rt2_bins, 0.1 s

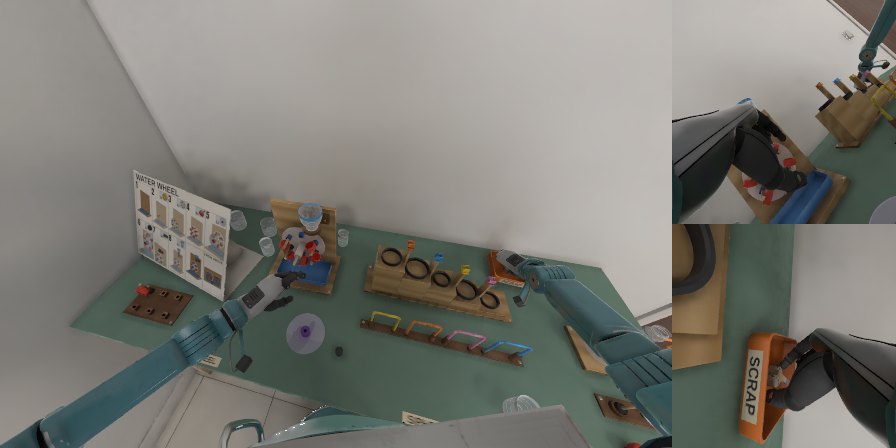R 478 -636 802, 17 -62 -77, 96 27 0, 24, tips 15 20 124, 15 73 126, 7 44 67. L 412 65 923, 45 -54 -71, -45 54 -71, 37, tips 15 -11 125, 15 -82 125, 7 -44 74. Base. Head -6 46. Camera 123 -8 1446, 69 -7 -72, -10 -99 0

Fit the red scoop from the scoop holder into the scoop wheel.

0 128 129 134 128 128 128 189 128 128 128 128 128 128 128 128 130 128 128 128 128 128 128 156 128 128 128 128 128 128 128 128 128 128 128 128 128 128
